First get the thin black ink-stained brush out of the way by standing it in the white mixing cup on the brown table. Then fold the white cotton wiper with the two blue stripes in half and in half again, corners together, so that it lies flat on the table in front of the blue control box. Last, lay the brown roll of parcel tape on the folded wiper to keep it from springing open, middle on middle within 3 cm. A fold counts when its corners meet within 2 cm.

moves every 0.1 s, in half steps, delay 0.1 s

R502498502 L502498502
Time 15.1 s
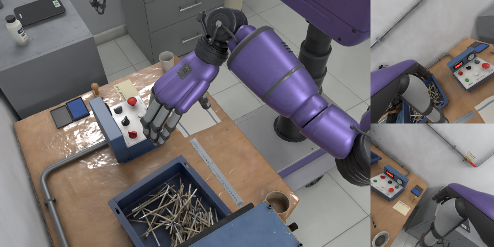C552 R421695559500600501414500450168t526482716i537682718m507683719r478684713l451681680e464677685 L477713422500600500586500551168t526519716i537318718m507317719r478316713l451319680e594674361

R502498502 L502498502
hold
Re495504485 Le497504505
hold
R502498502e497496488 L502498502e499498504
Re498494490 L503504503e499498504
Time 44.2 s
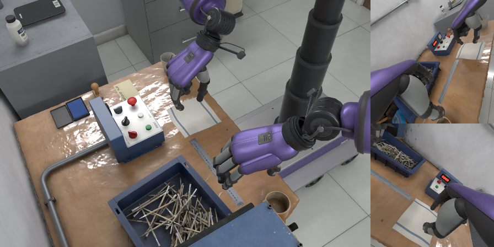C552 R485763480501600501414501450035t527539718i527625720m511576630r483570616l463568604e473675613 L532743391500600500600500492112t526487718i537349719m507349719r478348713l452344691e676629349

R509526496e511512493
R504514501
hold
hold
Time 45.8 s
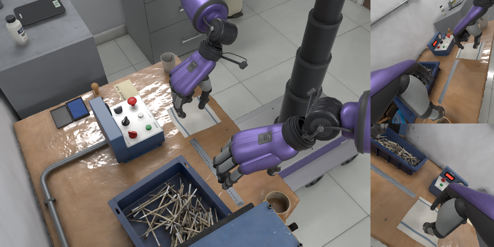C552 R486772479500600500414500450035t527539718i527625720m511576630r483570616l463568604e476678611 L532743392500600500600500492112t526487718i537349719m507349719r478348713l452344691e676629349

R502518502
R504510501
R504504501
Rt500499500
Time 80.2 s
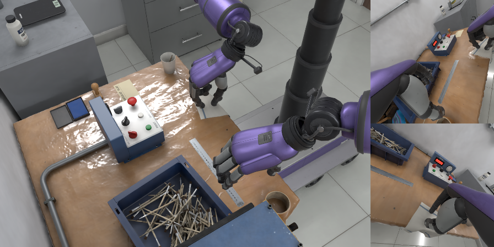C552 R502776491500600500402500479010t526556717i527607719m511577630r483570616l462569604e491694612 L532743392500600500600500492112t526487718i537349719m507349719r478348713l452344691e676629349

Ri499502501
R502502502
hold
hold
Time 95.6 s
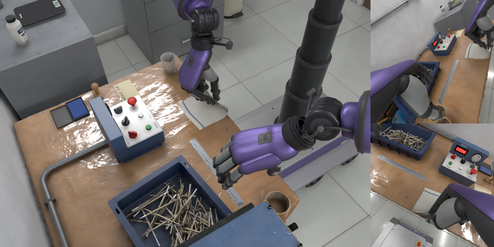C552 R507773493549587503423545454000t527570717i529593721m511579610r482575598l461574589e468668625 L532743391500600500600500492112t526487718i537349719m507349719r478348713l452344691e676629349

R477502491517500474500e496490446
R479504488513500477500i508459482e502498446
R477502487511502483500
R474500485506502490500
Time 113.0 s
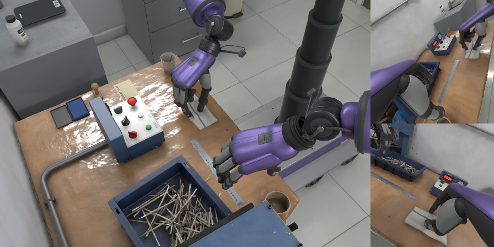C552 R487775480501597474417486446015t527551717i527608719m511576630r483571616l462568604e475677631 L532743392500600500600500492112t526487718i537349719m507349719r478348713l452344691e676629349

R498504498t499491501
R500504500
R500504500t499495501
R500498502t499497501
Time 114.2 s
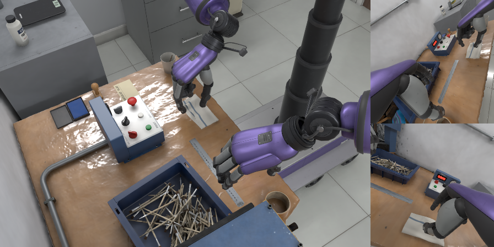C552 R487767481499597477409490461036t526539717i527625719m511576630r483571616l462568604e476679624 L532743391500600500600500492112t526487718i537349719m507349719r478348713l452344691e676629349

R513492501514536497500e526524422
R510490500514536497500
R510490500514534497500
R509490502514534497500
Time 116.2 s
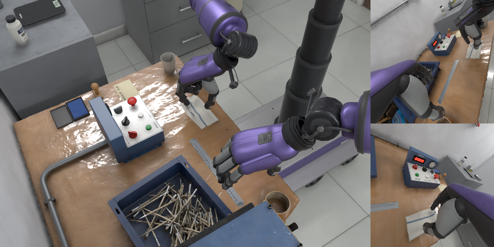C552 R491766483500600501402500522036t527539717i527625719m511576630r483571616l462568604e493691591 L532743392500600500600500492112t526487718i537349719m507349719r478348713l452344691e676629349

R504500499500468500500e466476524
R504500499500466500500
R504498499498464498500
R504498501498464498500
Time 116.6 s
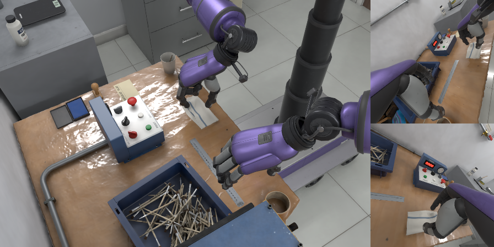C552 R491767482499600501400499497036t527539717i527625719m511576630r483571616l462568604e487687596 L532743391500600500600500492112t526487718i537349719m507349719r478348713l452344691e676629349

R504498499498464498500e464472533
R504498499498466498500
R504500499500466498500
R504498499500466498500
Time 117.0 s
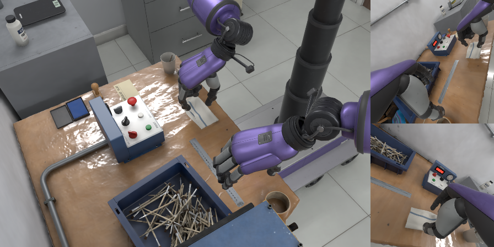C552 R492767482499600501405499470036t527539717i527625719m511576630r483571616l462568604e480682604 L532743391500600500600500492112t526487718i537349719m507349719r478348713l452344691e676629349

R504498499497466497500e469466534
R504498499497464497500
R502498500498464498500
R504500501498466498500
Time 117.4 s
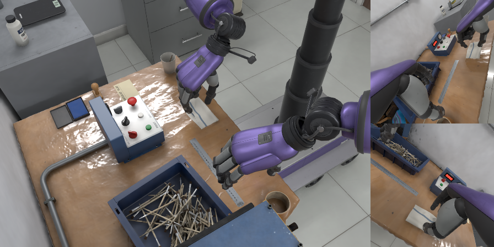C552 R492767481499600501417500445036t527539717i527625719m511576630r483571616l462568604e474676610 L532743391500600500600500492112t526487718i537349719m507349719r478348713l452344691e676629349

R504500501497466497500e474468530
R504498499497466497500
R503498497495466497500
R504498499498466498500e476464522
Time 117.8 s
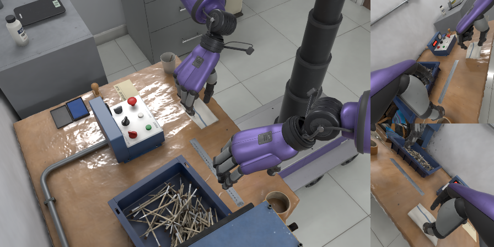C552 R493768481499600501434500425036t527539717i527625719m511576630r483571616l462568604e469669616 L532743392500600500600500492112t526487718i537349719m507349719r478348713l452344691e676629349

R502498500498466498500
R502498500498466498500
R502498500497466497500
R506498499497466497500e476454501
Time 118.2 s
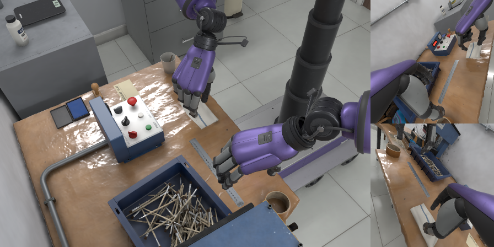C552 R493768480499600501457500410036t527539717i527625719m511576630r483571616l462568604e464662620 L532743391500600500600500492112t526487718i537349719m507349719r478348713l452344691e676629349

R504498499497466497500
R504498499500466498500
R502498500500468498500
R502496500497472497500
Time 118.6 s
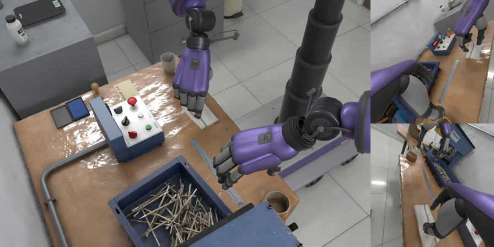C552 R494768480499600501483501402036t527539717i527625719m511576630r483571616l462568604e460652621 L532743391500600500600500492112t526487718i537349719m507349719r478348713l452344691e676629349

R502498500497476497500
R502498500500482498500
R502498500500490498500
hold
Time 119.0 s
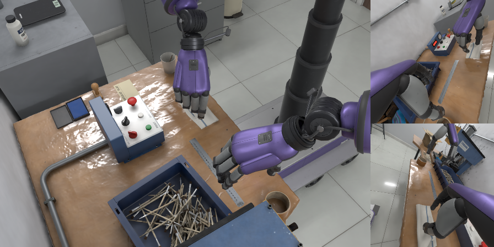C552 R494768479499600500500500400036t527539717i527625719m511576630r483571616l462568604e456644618 L532743392500600500600500492112t526487718i537349719m507349719r478348713l452344691e676629349

R503498503500500500500
hold
hold
hold
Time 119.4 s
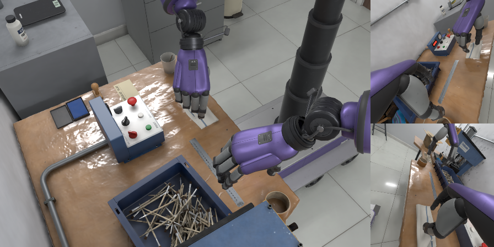C552 R494768480500600500501500400036t527539717i527625719m511576630r483571616l462568604e456643618 L532743392500600500600500492112t526487718i537349719m507349719r478348713l452344691e676629349

R502500502
R504500501
hold
hold
R505500503
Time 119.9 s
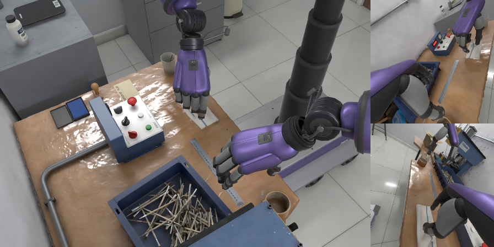C552 R494768479500600500500500400036t527539717i527625719m511576630r483571616l462568604e456644618 L532743391500600500600500492112t526487718i537349719m507349719r478348713l452344691e676629349

hold
hold
R502508502
R502520502e501500477
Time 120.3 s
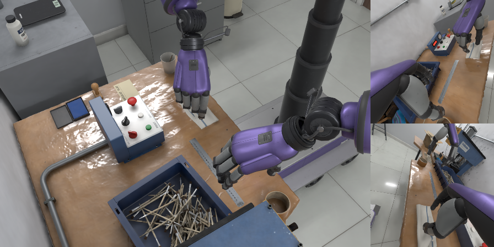C552 R494768479500600500500500400036t527539717i527625719m511576630r483571616l462568604e456644618 L532743392500600500600500492112t526487718i537349719m507349719r478348713l452344691e676629349

R505530503
R505530503
R503524503500500500500
R502512502
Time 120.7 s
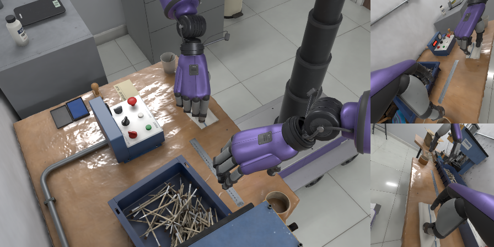C552 R495775480500600500501500400036t527539717i527625719m511576630r483571616l462568604e457646617 L532743391500600500600500492112t526487718i537349719m507349719r478348713l452344691e676629349

R502504502
hold
hold
Ri499500501
hold
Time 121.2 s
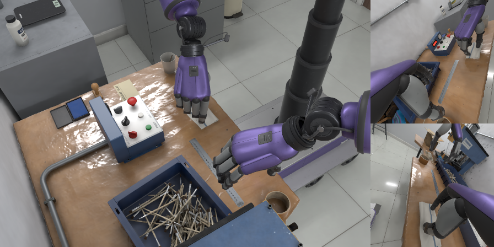C552 R495775479500600500501500400036t527539717i526625720m511576630r483571616l462568604e458647617 L532743392500600500600500492112t526487718i537349719m507349719r478348713l452344691e676629349

hold
R505504503500502500500t499500500
R505504505500508500500
R506504507502516500500
R506504509502526500500t500499501
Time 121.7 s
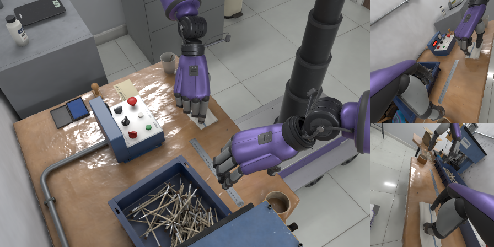C552 R495775480500600500496500400035t526539717i526625720m511576630r483571616l462568604e458649618 L532743391500600500600500492112t526487718i537349719m507349719r478348713l452344691e676629349

R507504511500532502500
R507504513500536502500i500500499
R507504513500536502500t501500499e527548500
R507504511500536502500e525544492
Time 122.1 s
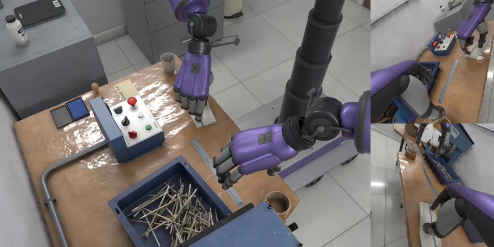C552 R495775481501600500472500404036t526539718i526625719m511576630r483571616l462568604e463660623 L532743392500600500600500492112t526487718i537349719m507349719r478348713l452344691e676629349

R508504508500536502500e526544488
R508504508502536502500
R508504508502536502500
R508504508502536502500t500500501
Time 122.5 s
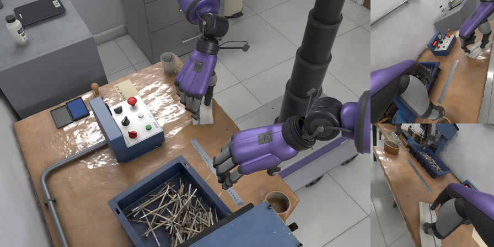C552 R496776483501600499446500416036t526539717i526625719m511576630r483571616l462568604e469670624 L532743392500600500600500492112t526487718i537349719m507349719r478348713l452344691e676629349

R508504510503536503500i500500501
R508504510503536503500e525532466
R507504511502536502500
R506504509502536502500t501499500
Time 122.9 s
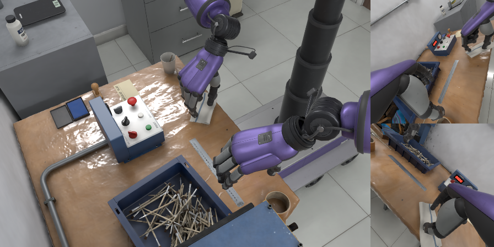C552 R497775485501600499425500434035t526539718i526626720m511576630r483571616l462568604e475678622 L532743392500600500600500492112t526487718i537349719m507349719r478348713l452344691e676629349

R506504509504536501500i500499500
R508504510504536501500
R508504510505536503500e531528456
R507504511505536503500e531526454
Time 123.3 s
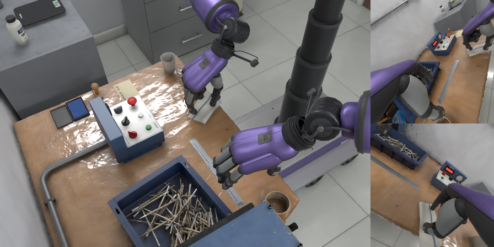C552 R497775487501600498410500457036t527539718i527625720m511576630r483571616l462568604e482686617 L532743391500600500600500492112t526487718i537349719m507349719r478348713l452344691e676629349

R506504509504536501500e531526456
R508504508502536500500i499499499e533528456
R507504511504536501500e534526458
R507504511504534501500e534524458
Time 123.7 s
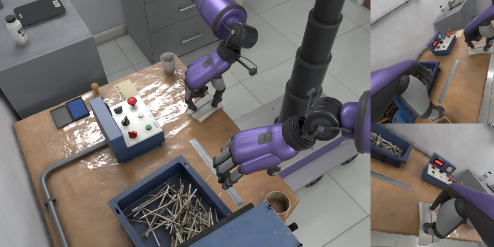C552 R498776488501600498401500483035t527539718i526624719m511576630r483571616l462568604e489692610 L532743392500600500600500492112t526487718i537349719m507349719r478348713l452344691e676629349

R506504507504528501500t499500500e529518463
R505504505502520502500e520510469
R505504503502512502500i500501501
hold
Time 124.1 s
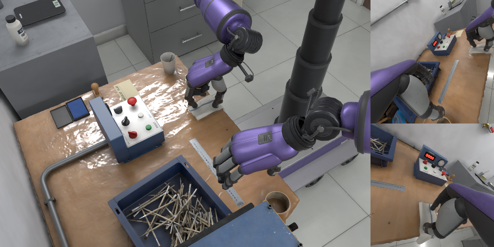C552 R499776489500600499400500502035t525539718i526624719m511576630r483571616l462568604e495697605 L532743391500600500600500492112t526487718i537349719m507349719r478348713l452344691e676629349

Rt501499500
Ri499501500
Ri499502500
hold
R500504502t501496500i499505500
R496504499
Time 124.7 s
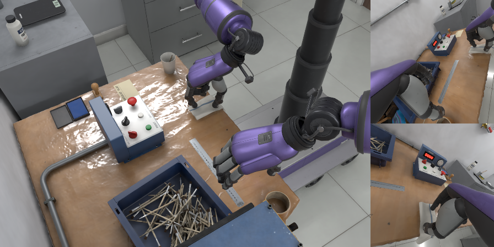C552 R499776489500600500400500503035t526539718i526625719m511576630r483571616l462568604e496697604 L532743392500600500600500492112t526487718i537349719m507349719r478348713l452344691e676629349

R491504496t501496500i500505500
R486504493
R484502491
R481502490
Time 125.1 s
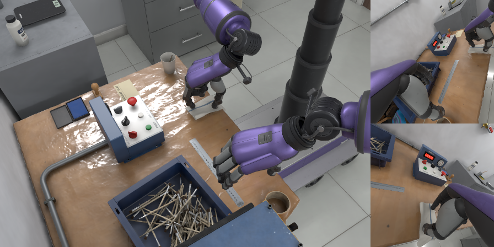C552 R497776488500600500400500503041t526535717i526628719m511576630r483571616l462568604e495696603 L532743392500600500600500492112t526487718i537349719m507349719r478348713l452344691e676629349

R484504491
R488502494
R495502497i500502501
Rt501500500
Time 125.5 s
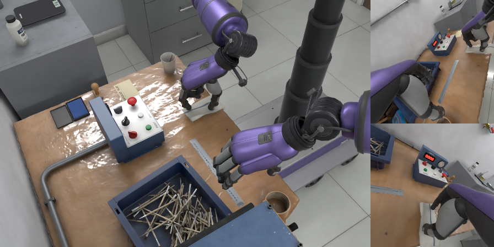C552 R493776487500600501400500503041t526535717i526628719m511576630r483571616l462568604e495696602 L532743392500600500600500492112t526487718i537349719m507349719r478348713l452344691e676629349

hold
Rt500500501
R502504502
hold
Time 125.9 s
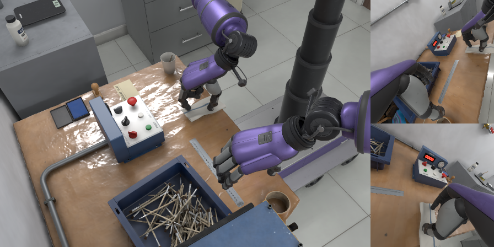C552 R493776486500600500400500503040t527536718i526628720m511576630r483571616l462568604e495696602 L532743392500600500600500492112t526487718i537349719m507349719r478348713l452344691e676629349

R502498502t500503500i500498500
R502490502t499503500i500497500
R505478503498498502500
R509466504497496505500e485486499
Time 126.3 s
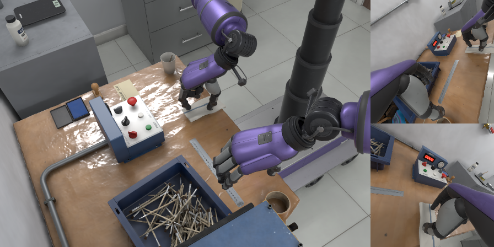C552 R493774486500600500400500503037t526539718i526626720m511576630r483571616l462568604e494696602 L532743391500600500600500492112t526487718i537349719m507349719r478348713l452344691e676629349

R516466509494492512500
R524478515490486519500
R531492520489480523500
R536500523487478523500
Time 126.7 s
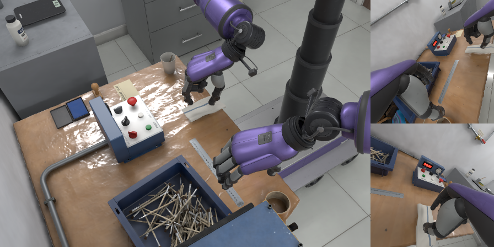C552 R496768488490599494401489495036t526539718i527626720m511576630r483571616l462568604e492694605 L532743391500600500600500492112t526487718i537349719m507349719r478348713l452344691e676629349

R536502523485478526500e490496537
R536502523485478526500e489496535
R534502523485478524500e491496533
R534504523485478524500e491496533
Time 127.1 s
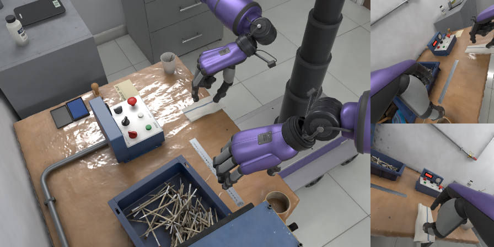C552 R502768491472594480407468481036t526539718i527626720m511576630r483571616l462568604e491694613 L532743391500600500600500492112t526487718i537349719m507349719r478348713l452344691e676629349

R534504523485478524500
R534506523485476524500
R534506523485476524500
R532506524485478524500e492492520
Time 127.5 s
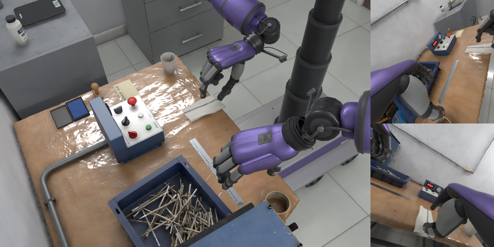C552 R508767495459584463420448470036t526539718i527626720m511576630r483571616l462568604e491695620 L532743391500600500600500492112t526487718i537349719m507349719r478348713l452344691e676629349

R530510522487478523500e497496521
R527514519488480521500e510508537
R522530518491484516500e518516535
R513548513492490510500e518514516
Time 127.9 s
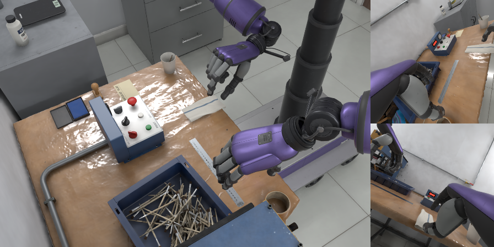C552 R514769498452572449436432465036t526539718i527626720m511576630r483571616l462568604e492696626 L532743392500600500600500492112t526487718i537349719m507349719r478348713l452344691e676629349

R503558503e512510499
R493554497e508506490
R488538492
R483520489
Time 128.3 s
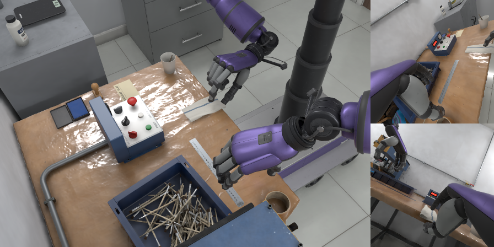C552 R513780498451568445439429465036t526539718i527626720m511576630r483571616l462568604e497700628 L532743391500600500600500492112t526487718i537349719m507349719r478348713l452344691e676629349

R482506492
R486500493
R493498495502498500500
hold
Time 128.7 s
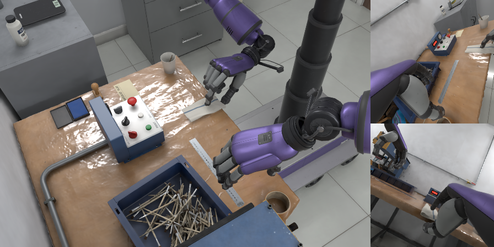C552 R510782496452569446439429465036t526539718i527626720m511576630r483571616l462568604e497699627 L532743391500600500600500492112t526487718i537349719m507349719r478348713l452344691e676629349

hold
hold
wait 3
R500498500
hold
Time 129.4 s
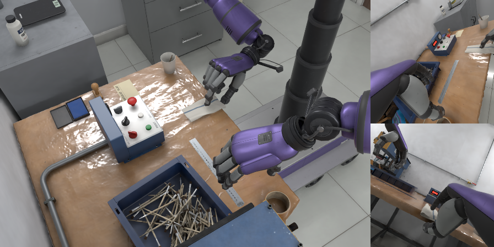C552 R509782496452569446439430464036t526539718i527626720m511576630r483571616l462568604e496699627 L532743392500600500600500492112t526487718i537349719m507349719r478348713l452344691e676629349

hold
hold
R502496502t500502500i500497500
R505494503t500505500i500495500
R505494503t501508499i500495499m500500499r500500499
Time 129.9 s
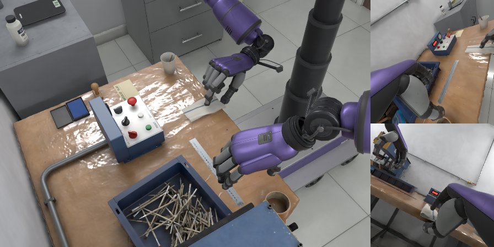C552 R509782496452569446439429464034t526540718i527624720m511576630r483571616l462568604e496699627 L532743392500600500600500492112t526487718i537349719m507349719r478348713l452344691e676629349

R507494503t501516497i501488497m500500495r500500496l501501496
R505494503t500503499i499498499m499500500r500499500l501500500
R505494503t500505499i500495499m500500498r500500498l501500498
R505494503t500500501i500500501m500500498r500501498l500500498
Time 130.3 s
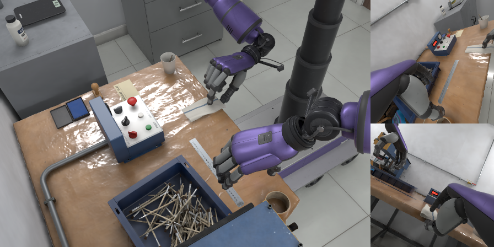C552 R510781497452569446439430464020t527550716i527617718m511576628r483570614l463568603e496699628 L532743392500600500600500492112t526487718i537349719m507349719r478348713l452344691e676629349

R505496503t500502500i500498500m500500496r500501496l500501497
R505496503t500502500i500497500m500500497r500501497l500501497
R505494503t500502501i499499501m500500505r500499504l501499504
R505494503
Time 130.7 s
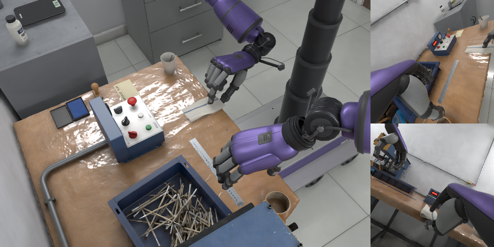C552 R511780497452569446439430464017t527552717i527614718m511576624r483571610l462569599e496699628 L532743391500600500600500492112t526487718i537349719m507349719r478348713l452344691e676629349

R505494503t500502501i500496501
R505496503t500503500i500496500e492496492
R505496503t500505500i500495500e493496489
R507494503i500495500
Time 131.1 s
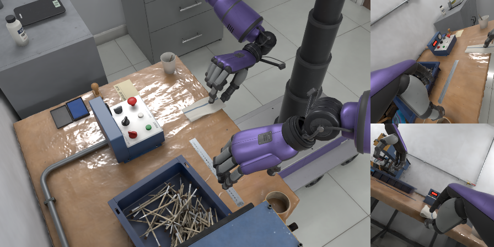C552 R512779498452569446439429464013t527555718i527612720m511576629r483570615l463568604e496699628 L532743392500600500600500492112t526487718i537349719m507349719r478348713l452344691e676629349

R507494503t499504500i500495500
R507496503t499504500i500494500
R505496503t499505500i500494500
R505494503t500504500i500494500
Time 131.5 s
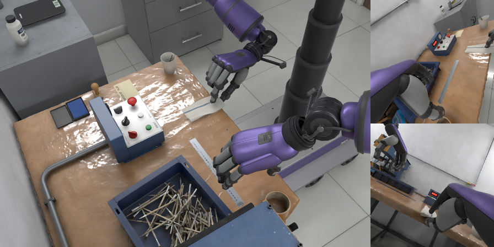C552 R513778498452569446439430464004t526560718i527605720m511576630r483570615l463568604e496699628 L532743392500600500600500492112t526487718i537349719m507349719r478348713l452344691e676629349

R505496503t501508498i501491498m500500498r500501498l500501498
R505498503t502519494i503481494m500500495r500501495l501501496
R505502503t500503500i501496500m499500501r500500501l500500501
R505502503t499495501i499504501
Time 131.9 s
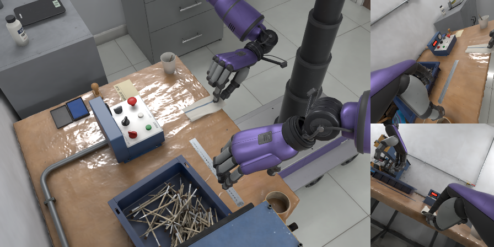C552 R513778498452569446439430464000t527569716i529595718m511576626r483571612l463569601e496699628 L532743392500600500600500492112t526487718i537349719m507349719r478348713l452344691e676629349

R505502503t501510497i502490497m500501500r499500500l500501500
Rt502526491i504475490m500499494r500500495l501501495
R502500502t504534487i506468486m500499494r500500495
Rm500500494r500500495l501501496
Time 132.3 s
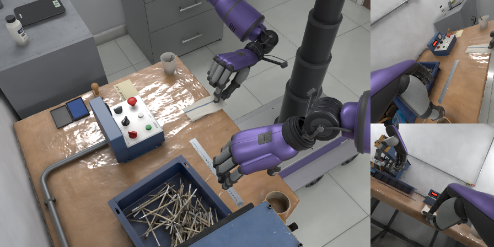C552 R514778499452569446439429464000t527569716i529594718m511576625r483570611l463569600e497699629 L532743392500600500600500492112t526487718i537349719m507349719r478348713l452344691e676629349

Ri506468486m500500494r500501495l501501496
Rm500500495r500501495l501501496
R500496500502500498500m500500495r500501495l501501496
R498494498505500493500m500500495r499501495l500501496
